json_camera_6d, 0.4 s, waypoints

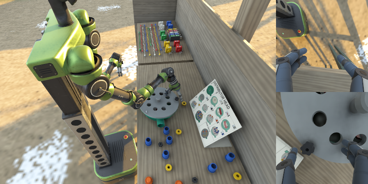R 293 36 1256, 7 69 72, -81 -38 44, 117, tips 0 -75 146, 12 59 147, -12 58 146. L -179 -203 1548, 7 70 72, -5 -71 70, 79, tips 0 49 145, 12 -47 147, -12 -48 147. Base. Camera 1888, -7 -69 -72
{"right": {"position": [0.293, 0.036, 1.256], "rotation": [-0.577, 0.618, -0.534, -0.814, -0.380, 0.440], "gripper": 0.117, "thumb": [0.000, -0.075, 0.146], "index": [0.012, 0.059, 0.147], "middle": [-0.012, 0.058, 0.146]}, "left": {"position": [-0.179, -0.203, 1.548], "rotation": [-0.997, 0.082, 0.016, -0.048, -0.714, 0.699], "gripper": 0.079, "thumb": [0.000, 0.049, 0.145], "index": [0.012, -0.047, 0.147], "middle": [-0.012, -0.048, 0.147]}, "base": [0.000, 0.000, 0.000]}

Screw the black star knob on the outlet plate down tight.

{"right": {"position": [0.318, 0.050, 1.240], "rotation": [0.004, 0.727, -0.686, -0.998, 0.051, 0.048], "gripper": 0.099, "thumb": [0.000, -0.075, 0.146], "index": [0.012, 0.040, 0.147], "middle": [-0.012, 0.040, 0.147]}, "left": {"position": [-0.179, -0.202, 1.547], "rotation": [-0.996, 0.082, 0.016, -0.048, -0.715, 0.697], "gripper": 0.080, "thumb": [0.000, 0.049, 0.145], "index": [0.012, -0.048, 0.147], "middle": [-0.012, -0.048, 0.147]}, "base": [0.000, 0.000, 0.000]}
